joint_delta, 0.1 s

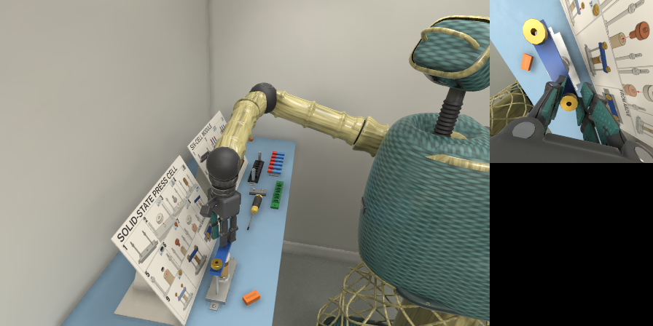R joints 104 11 85 103 103 85 41, 604 196 139, 0 0 -100, 77 -64 0, 29. Torso joints 620. Base. Camera 432 856 737, 15 -87 -47, -98 -19 3

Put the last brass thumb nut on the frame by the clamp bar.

R503500496496503497561490 B500500500
